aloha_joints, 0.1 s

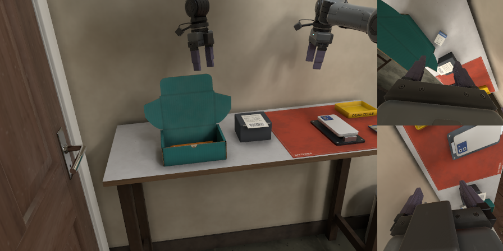R joints 14 -8 -14 83 17 -94 86, 513 -93 241, 4 12 -99, -100 -4 -5, 94. L joints 65 61 -91 103 -72 -9 6, 378 334 278, -12 -8 -99, 83 -55 -6, 68. Torso joints 751. Base. Camera -739 235 565, 89 14 -43, 12 -99 -7
[1.135, 1.072, -1.592, 1.796, -1.260, -0.151, 0.100, 0.73, 0.248, -0.147, -0.239, 1.443, 0.299, -1.649, 1.497, 1.00, 0.751, 0.000, 0.000, 0.000]

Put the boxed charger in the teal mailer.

[1.071, 0.994, -1.621, 1.580, -1.177, -0.086, -0.135, 0.73, 0.248, -0.147, -0.238, 1.443, 0.299, -1.649, 1.497, 1.00, 0.751, 0.000, 0.000, 0.000]
